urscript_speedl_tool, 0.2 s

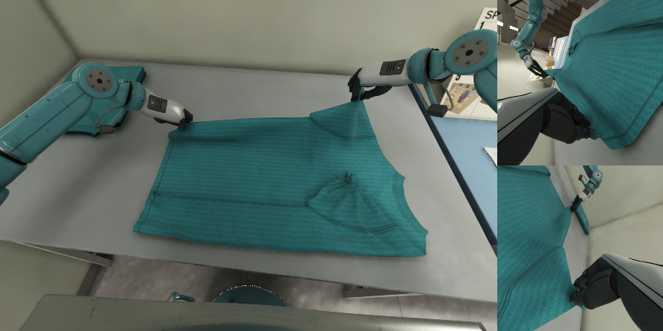R 291 351 462, 6 89 46, -93 -12 34, 0, tips 14 37 125, 21 50 126, 4 51 127. L -193 428 432, 6 89 45, -99 1 11, 0, tips 12 -37 125, 21 -49 125, 3 -49 126. Base. Head 3 56. Camera 494, 0 83 56, 100 0 0

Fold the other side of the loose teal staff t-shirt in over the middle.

speedl(in_tool([0.046, -0.010, -0.068, -0.01, -0.05, -0.08]), a=5) # right
rq_move(255) # right
set_thumb([0.000, 0.000, 0.000]) # right
set_index([0.000, 0.000, 0.000]) # right
set_middle([0.000, 0.000, 0.000]) # right
speedl(in_tool([0.025, 0.001, -0.014, -0.02, -0.15, 0.01]), a=5) # left
rq_move(255) # left
set_thumb([0.000, 0.000, 0.000]) # left
set_index([0.000, 0.000, 0.000]) # left
set_middle([0.000, 0.000, 0.000]) # left
set_base([0.000, 0.000, 0.00])
set_head([0.00, 0.00])
